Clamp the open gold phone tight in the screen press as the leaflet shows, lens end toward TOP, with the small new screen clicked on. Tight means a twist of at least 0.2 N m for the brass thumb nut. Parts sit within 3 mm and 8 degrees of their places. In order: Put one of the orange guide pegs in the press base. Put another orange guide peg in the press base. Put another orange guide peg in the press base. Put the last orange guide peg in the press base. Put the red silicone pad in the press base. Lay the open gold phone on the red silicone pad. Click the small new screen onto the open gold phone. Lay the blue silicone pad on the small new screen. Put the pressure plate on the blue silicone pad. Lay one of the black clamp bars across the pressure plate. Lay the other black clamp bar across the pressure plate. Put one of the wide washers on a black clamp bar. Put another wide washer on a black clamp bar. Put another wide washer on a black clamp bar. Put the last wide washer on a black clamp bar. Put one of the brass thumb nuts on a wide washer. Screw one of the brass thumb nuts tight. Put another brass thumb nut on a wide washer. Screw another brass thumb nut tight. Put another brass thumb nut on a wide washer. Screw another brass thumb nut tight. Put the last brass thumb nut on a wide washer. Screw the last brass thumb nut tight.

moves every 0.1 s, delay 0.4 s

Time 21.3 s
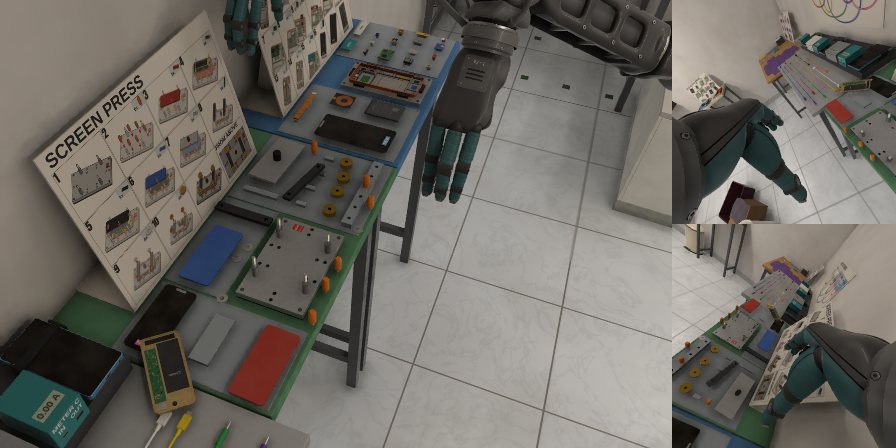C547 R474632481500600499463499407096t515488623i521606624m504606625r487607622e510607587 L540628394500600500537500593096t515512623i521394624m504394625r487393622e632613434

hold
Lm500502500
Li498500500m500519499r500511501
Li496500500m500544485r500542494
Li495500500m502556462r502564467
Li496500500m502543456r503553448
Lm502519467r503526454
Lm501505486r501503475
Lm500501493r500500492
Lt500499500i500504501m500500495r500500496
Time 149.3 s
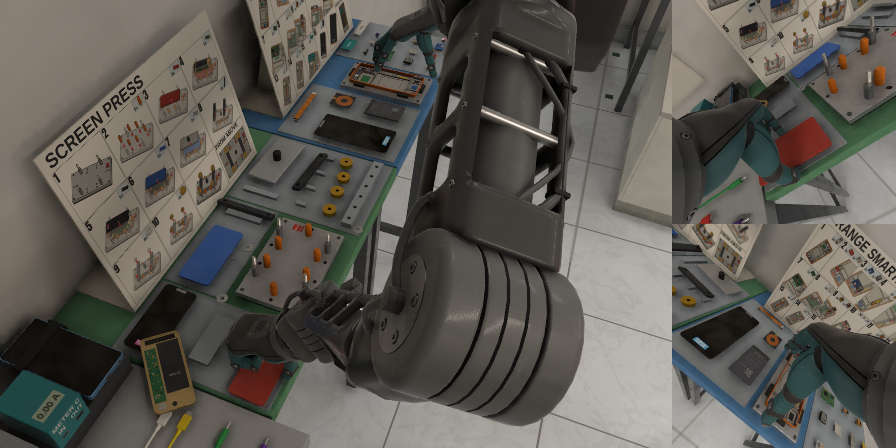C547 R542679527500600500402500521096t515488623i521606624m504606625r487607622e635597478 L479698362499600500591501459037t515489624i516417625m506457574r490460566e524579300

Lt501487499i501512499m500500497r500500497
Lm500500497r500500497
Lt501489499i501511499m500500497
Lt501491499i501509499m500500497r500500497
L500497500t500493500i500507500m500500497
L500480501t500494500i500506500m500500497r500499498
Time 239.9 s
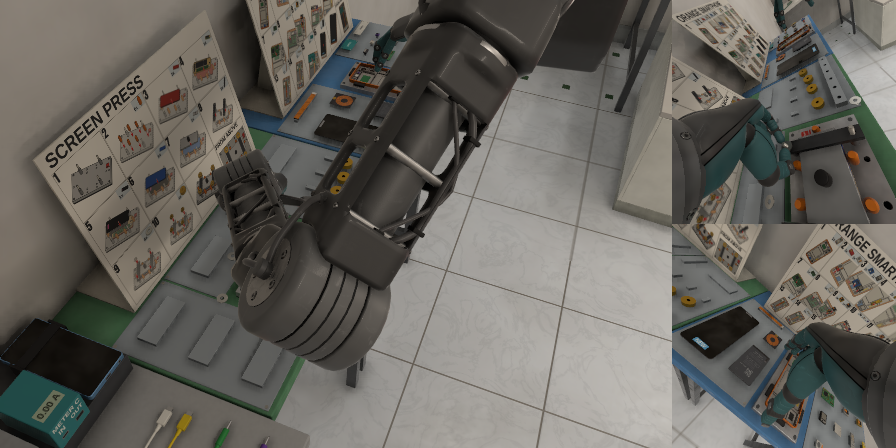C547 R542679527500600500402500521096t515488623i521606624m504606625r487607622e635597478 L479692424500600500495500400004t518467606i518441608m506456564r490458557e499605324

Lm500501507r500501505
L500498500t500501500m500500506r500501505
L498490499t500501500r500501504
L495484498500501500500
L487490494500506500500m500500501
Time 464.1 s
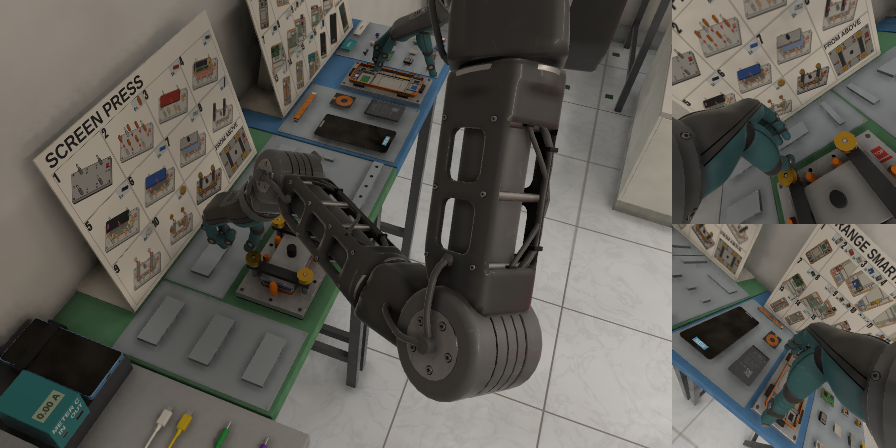C547 R542679527500600500402500521096t515488623i521606624m504606625r487607622e635597478 L467687409500600500592500461025t517469623i524430625m507430626r490460566e534619323

L489500484t493502500
L486499491t492498500
L485499498t492493499
L488499506t495491499
L492500510t499492499
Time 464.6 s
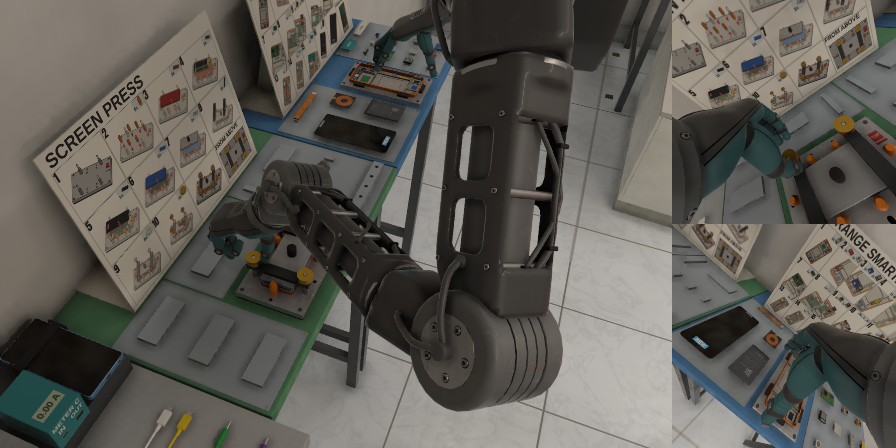C547 R542679527500600500402500521096t515488623i521606624m504606625r487607622e635597478 L469687403501600500592499461039t521484625i524430625m507430626r490460566e536615318

L497500512t501494499
L500500513t503496500
L504500513t506497500
L508501511t507499501
L512501508t508501501
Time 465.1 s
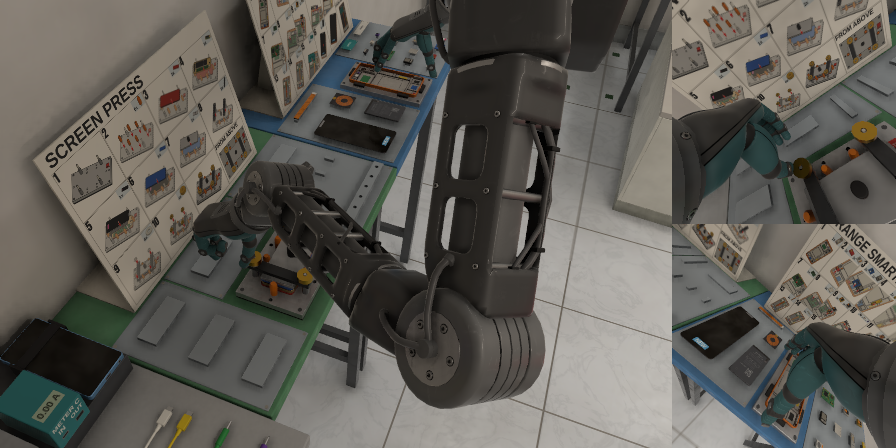C547 R542679527500600500402500521096t515488623i521606624m504606625r487607622e635597478 L463687404500600499592499461033t509478624i524430625m507430626r490460566e533616319

L514501503t506504501
L513500499t503505501
L511500494t501508501
L507501488t499509501e502490489
L501501484e499487487
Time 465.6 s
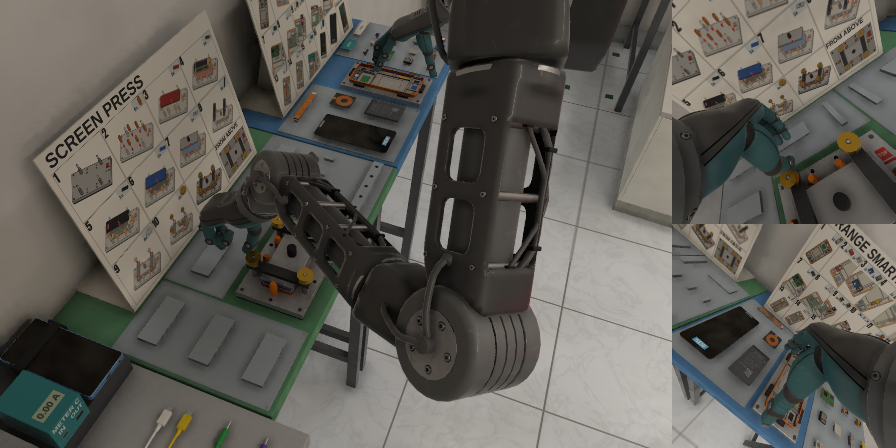C547 R542679527500600500402500521096t515488623i521606624m504606625r487607622e635597478 L466687409500600500592500461026t516470624i524430625m507430626r490460566e534619323

L494500482t495506501e496488488
L489500483t492503500e495490491
L485500490t491499500e493495496
L485499498t492494499
L489499507t496494499
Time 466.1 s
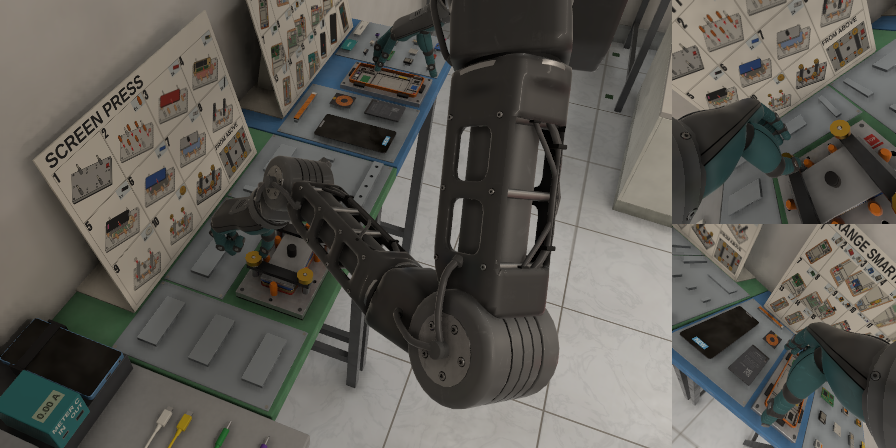C547 R542679528500600500402500521096t515488623i521606624m504606625r487607622e635597478 L470687405501600500592499461035t523479625i524430625m507430626r490460566e536616319

L492499511t499493499
L496500512t502495500
L499500512t505495500
L505501512t506498500
L508500511t506500500
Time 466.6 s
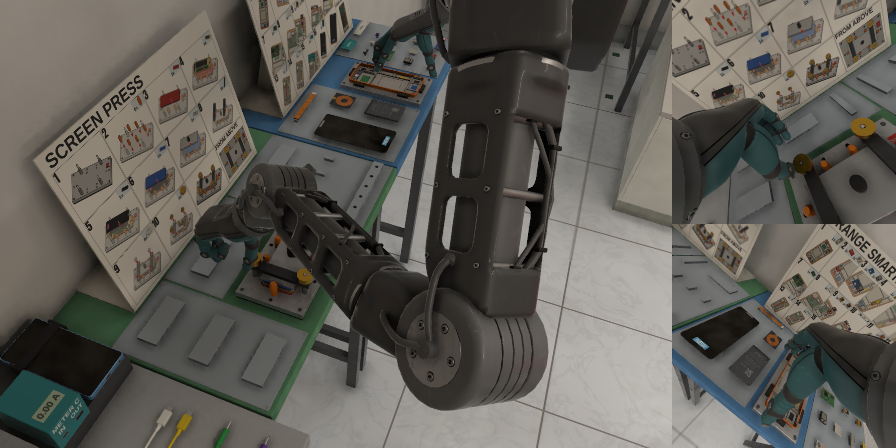C547 R542679527500600500402500521096t515488623i521606624m504606625r487607622e635597478 L464687403501600499592499461035t510480624i524430625m507430626r490460566e533614318

L512500508t507502501
L514501503t506505501
L514501498t504507502
L512501494t501508502
L512500486t499506501
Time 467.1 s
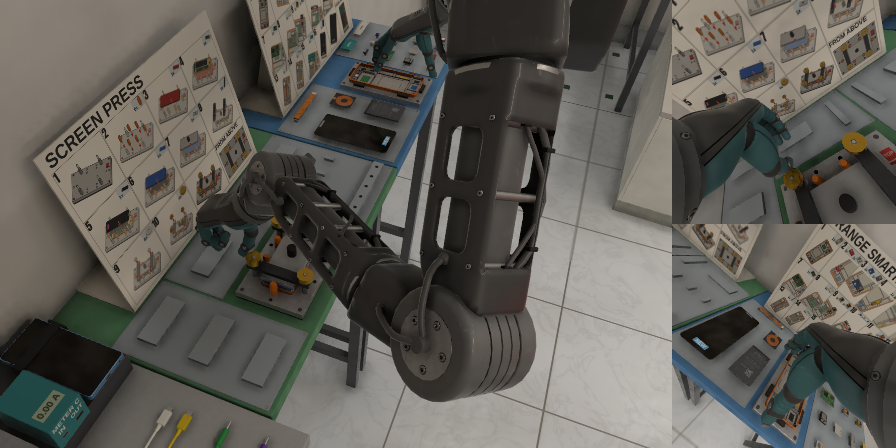C547 R542679527500600500402500521096t515488623i521606624m504606625r487607622e635597478 L464687409500600500592500461027t514471623i524430625m507430626r490460566e533618322

L512500480t497504500
L508500484t496502500
L503500494t497499500
hold
hold
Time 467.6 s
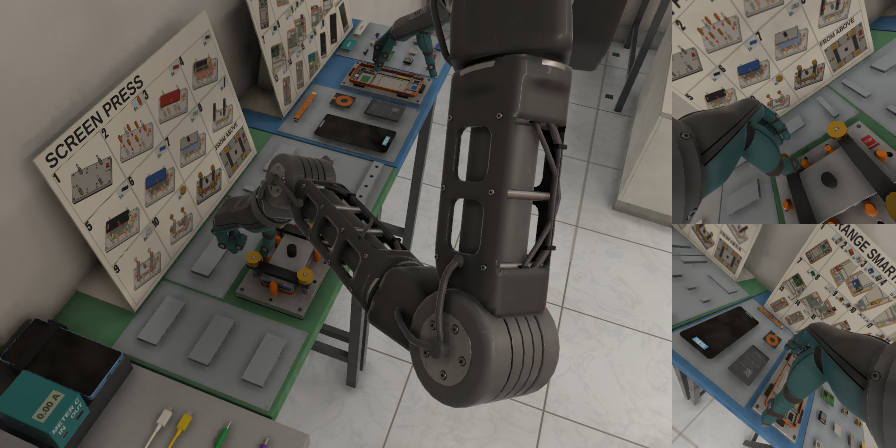C547 R542679528500600500402500521096t515488623i521606624m504606625r487607622e635597478 L471687406500600500592499461033t519478625i524430625m507430626r490460566e536617320

hold
hold
L500501500500481500500t500499500
L501502500500463500500e533532534
L503503502500454500500
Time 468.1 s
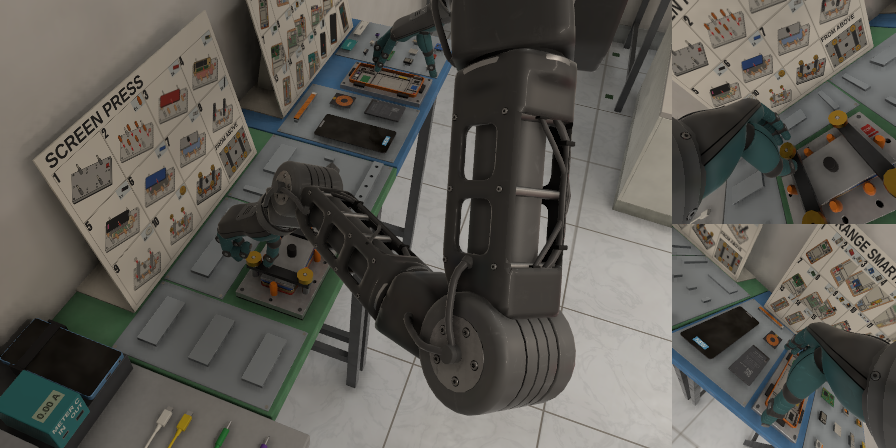C547 R542679527500600500402500521096t515488623i521606624m504606625r487607622e635597478 L473687403500600499592499461033t515477625i524430625m507430626r490460566e538613317

L500501501499453500500
L499500500499453500500e525533560
L500500500499453500500
L500500500499453500500
L500500501499453500500e505518564
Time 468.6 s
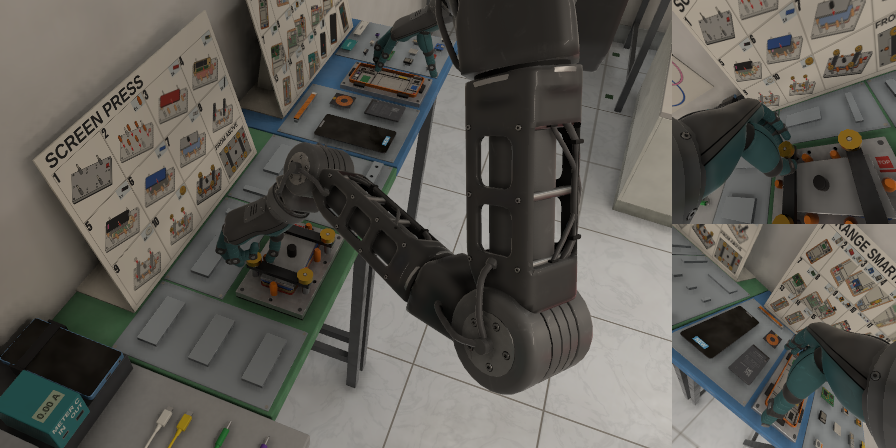C547 R542679527500600500402500521096t515488623i521606624m504606625r487607622e635597478 L473688403501600500600499509032t515477625i524430625m507430626r490460566e548623328

L500501501499453499500
L499501500499456499500t500494500i500505500m500506500
L500500501499471500500
L500500500499488500500t500494500i500505500m500506500
Lt500494500i500506500m500501500
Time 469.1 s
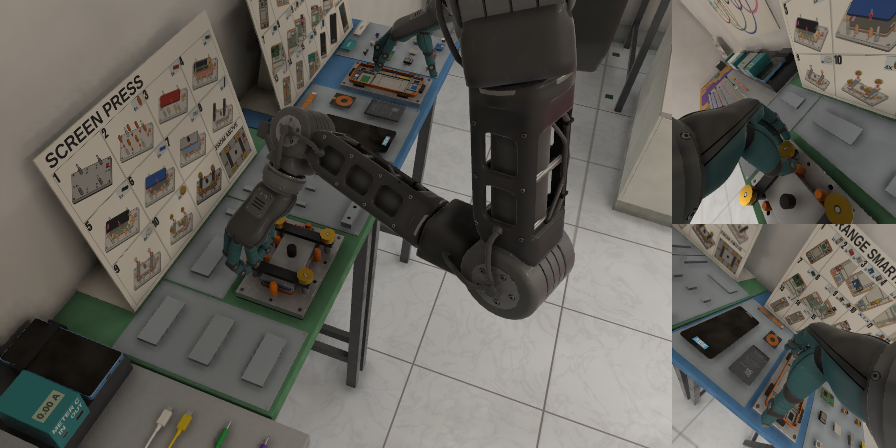C547 R542679527500600500402500521096t515488623i521606624m504606625r487607622e635597478 L473688403500600500561499580032t515477625i524430625m507430626r490460566e557636359

Lt500494500i500501500
Lt500490497i499504499m500505498
Lt503474489i498512495m499514494r500500498
Lt505461479i497521491m499522489r500500497
Lt506458477i497523491m498522489
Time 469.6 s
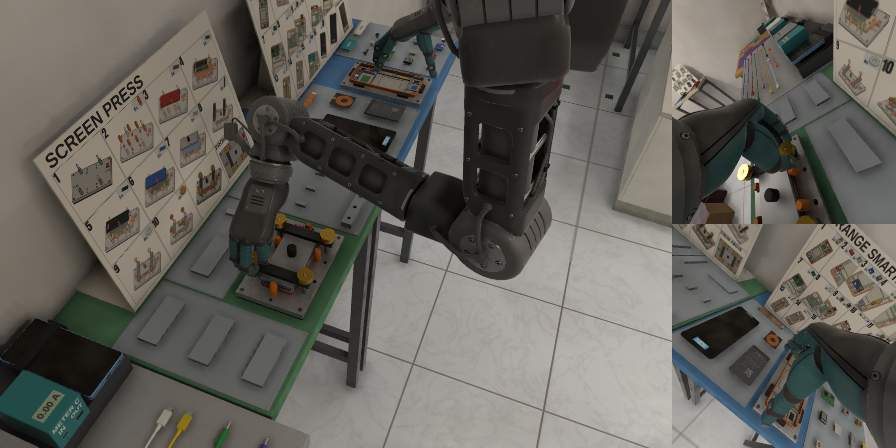C547 R542679527500600500402500521096t515488623i521606624m504606625r487607622e635597478 L473688403501600500530500595020t515471625i524435626m507435626r490460566e555639375

Lt506458477r500500497
Lr500500497
Li495521491m506515492
Lt503460478i495522491m505515492r500499497
L500499498500503500500
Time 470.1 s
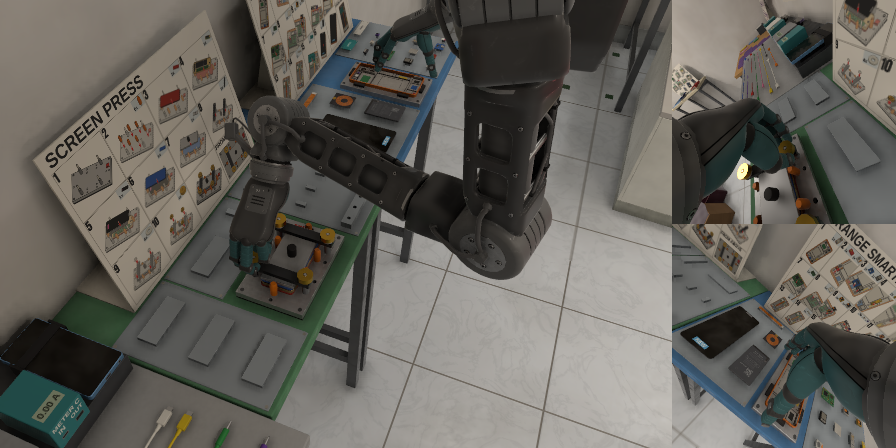C547 R542679527500600500402500521096t515488623i521606624m504606625r487607622e635597478 L473688404501600500531499595013t516467624i525437625m502440624r490460563e555639375

L498499499500521500500e502498470
L499500498500542501500r500499497
L499499497500553501500
L499499498500556500500e494479425
L498499498501556500500
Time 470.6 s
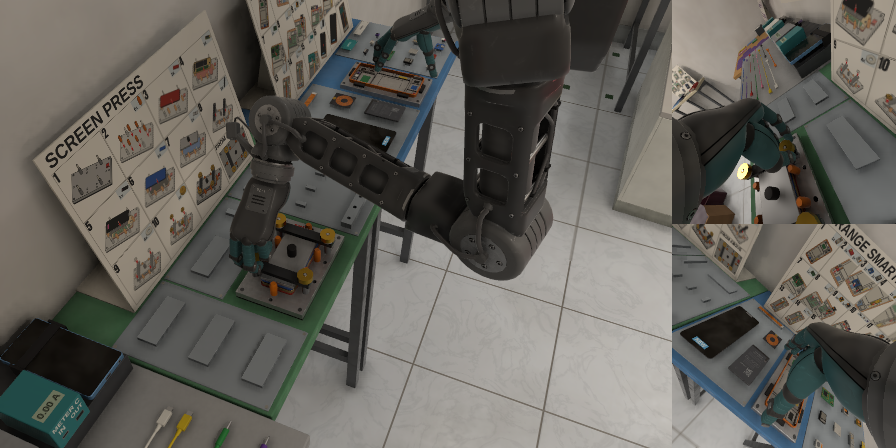C547 R542679528500600500402500521096t515488623i521606624m504606625r487607622e635597478 L473688404501600500534499594012t518466624i526437625m502440624r490459559e555639375

L498499498501556501500t501461478i494523490m503517491r500499499e476466426
L498499499501556501500
L498499500501556500500
L498499501501556500500e448451448
L499499502501555500500
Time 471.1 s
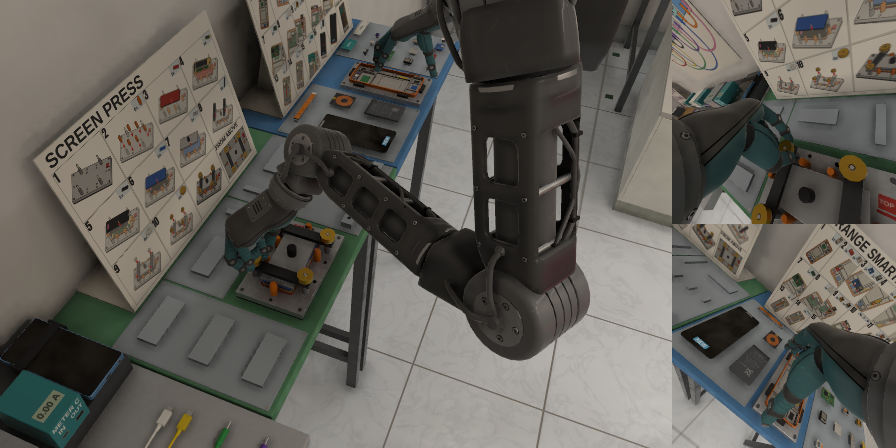C547 R542679527500600500402500521096t515488623i521606624m504606625r487607622e635597478 L473688403501600499596499529012t518466624i526438625m502441624r490458556e554631342

L499499502502550500500
L500499502502545500500
L500499502501540500500
L500499502501536500500i492522490
L500499503501533499500
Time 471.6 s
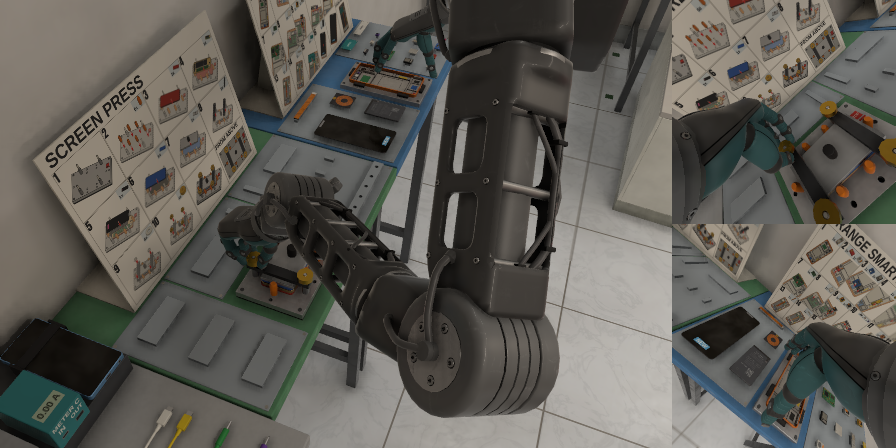C547 R542679527500600500402500521096t515488623i521606624m504606625r487607622e635597478 L473688402500600498578499437012t515466624i528440625m504439624r490457555e532609314

L499499503501532499500
L499499503501534500500t503460477i491522489
L500499503501535500500
L500499503501537500500
L498499502500542500500i500525490
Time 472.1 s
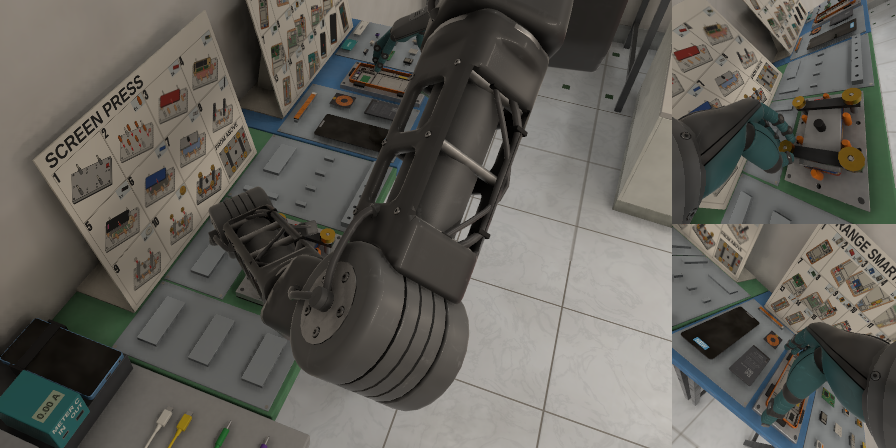C547 R542679527500600500402500521096t515488623i521606624m504606625r487607622e635597478 L472688402500600499523499403011t516466624i529441624m504439624r490457555e511594310

L499499502500549500500
L501499502500539499500t493460478m502515493
L502499501500519499500t488462479i503527489m502512494
Lt484463479i503528488m502509495
hold
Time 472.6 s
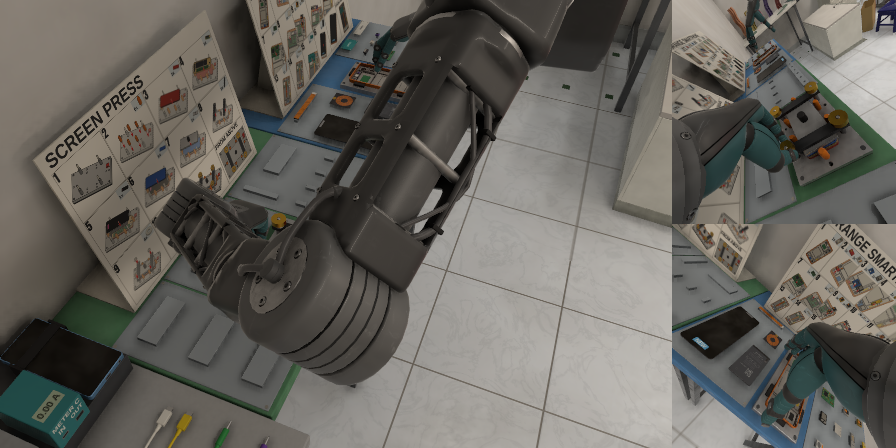C547 R542679527500600500402500521096t515488623i521606624m504606625r487607622e635597478 L472688403499600500458499409011t525465623i517434625m503443623r490457555e502596316

Lt488465481i497526489m501508495
Lt495484494i500513496m500504498
Lt500501500i501500500m499500500
L504499499t500502500i498497500m499498500
Lt499503500i499495500m500496500
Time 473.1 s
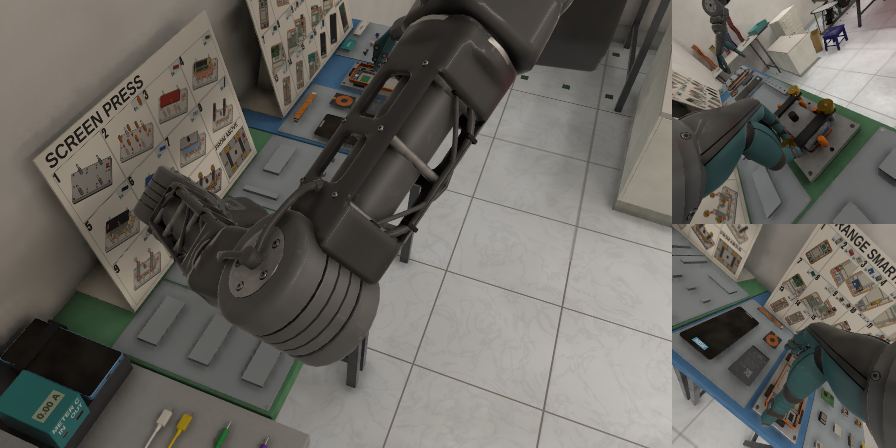C547 R542679527500600500402500521096t515488623i521606624m504606625r487607622e635597478 L471688403499600500436500423009t529464623i521434626m505446623r490457555e497599321

Lt494510500i499491499m500487500r500501503
Lt490512501i499493500m501484501r500503506
Lt486510501i500499500m502486501r500503507
Lt491503501i500504500m502495501r500502506
L500499500500485500500t495499500m501501501r500500505
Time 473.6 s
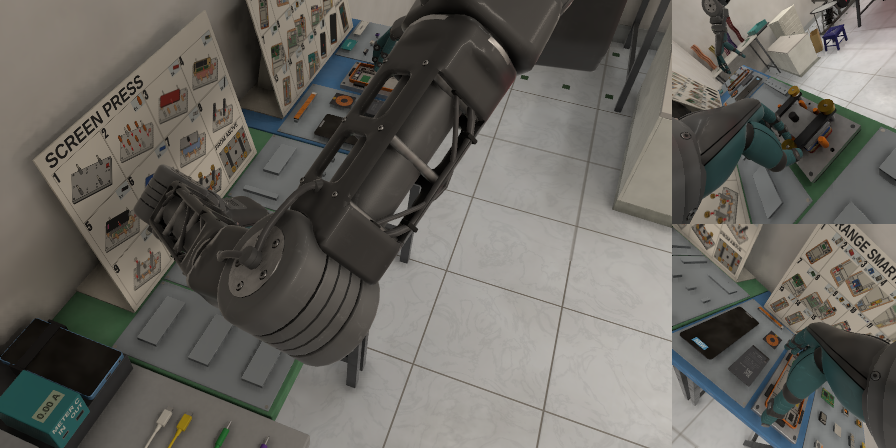C547 R542679527500600500402500521096t515488623i521606624m504606625r487607622e635597478 L471688403499600500436500423016t530468623i524431626m504443624r490457555e497599321

L501499500500465500500e515487480
L502499498500455500500t499499500
L501500499500456500500r500500501
L501500501500459500500m501500500e522495484
L502500501501463500500e527504488
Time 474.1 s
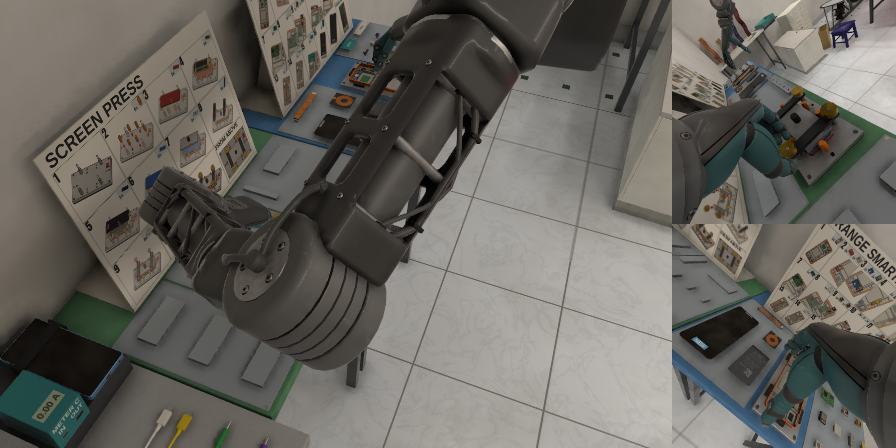C547 R542679528500600500402500521096t515488623i521606624m504606625r487607622e635597478 L472688403500600500447500415033t516477624i523430625m506429625r490460565e498598320

L502499501501465500500e533511491
L501500500500466500500
L501500501500465500500
L500500500500463500500e540524502
L500500500500461500500
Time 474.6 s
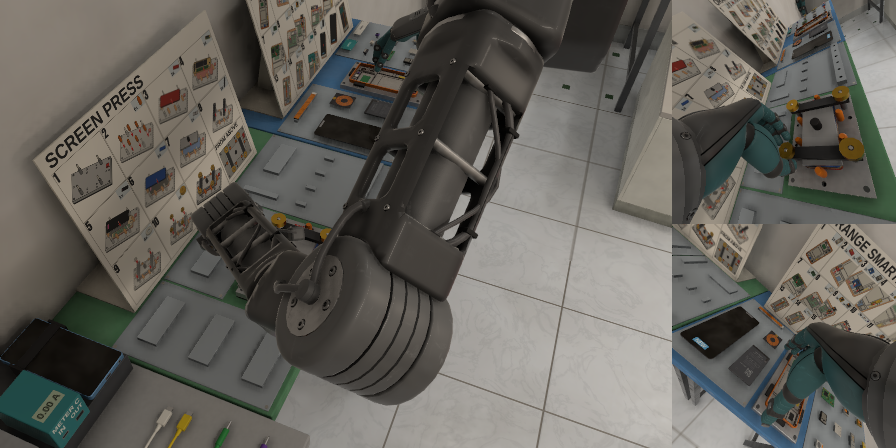C547 R542679527500600500402500521096t515488623i521606624m504606625r487607622e635597478 L473688403500600499517499402031t515477624i523430625m507430625r490460566e509594311

L500500500500456500500
L499500500499450501500
L500501500499446500500
L500501500499445500500
L500501500499446500500e545541567
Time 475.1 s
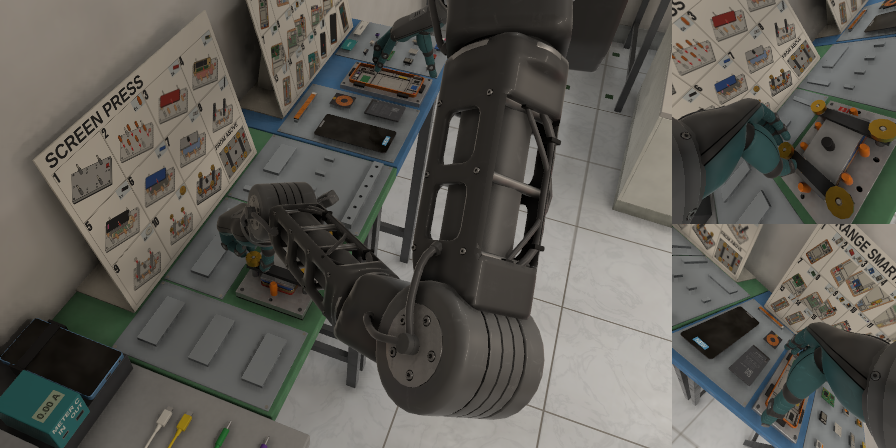C547 R542679527500600500402500521096t515488623i521606624m504606625r487607622e635597478 L473688403501600500573499432031t515477624i523430625m507430625r490460566e528605311

L500501501499450500500t500495500i500505500m500505500
L501501502499467500500
Lm500505500
Lt500496500i500505500m500505500
L500500500t500496500i500505500m500501500
